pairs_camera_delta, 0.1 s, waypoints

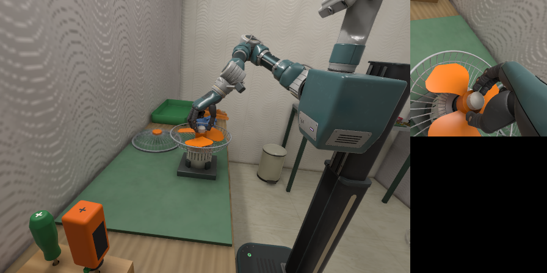R -11 -33 726, -8 90 42, -95 6 -32, 35, tips 15 21 124, 23 72 125, 6 72 125, -10 40 66, -22 40 59. Base. Camera 464, 8 -91 -42

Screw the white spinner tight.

position x=-2 y=-1 z=+1 rotation rx=+0.7 ry=-13.3 rz=-5.8 grip=+1 thumb thumb_x=+0 thumb_y=-1 thumb_z=+0 middle middle_x=+0 middle_y=+0 middle_z=+0 ring ring_x=+0 ring_y=+1 ring_z=-1 little little_x=+0 little_y=+0 little_z=-1 | base forward=+0 left=+0 turn_left=+0.0
